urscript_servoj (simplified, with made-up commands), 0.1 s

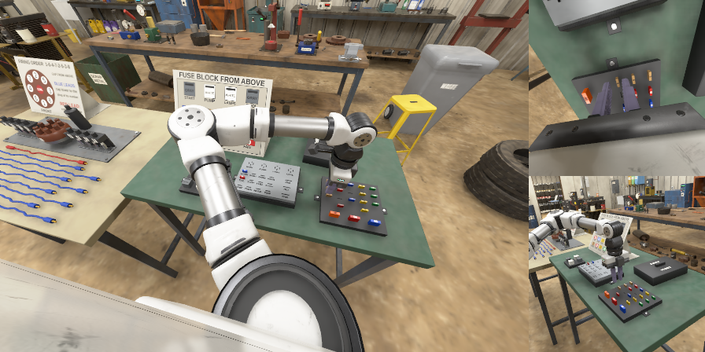R joints -46 102 87 122 78 86 14, 629 -113 70, 0 1 -100, 100 -1 0, 20. Torso joints 635. Base. Camera 245 17 542, 62 15 -77, 23 -97 0
servoj([-0.7980, 1.7853, 1.5245, 2.1334, 1.3673, 1.5014, 0.2487])
rq_move(209)
set_torso([0.635])
set_base([0.000, 0.000, 0.0000])

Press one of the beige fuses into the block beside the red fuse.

servoj([-0.7669, 1.7661, 1.5629, 2.1311, 1.4035, 1.4756, 0.2247])
set_base([0.000, 0.000, 0.0001])
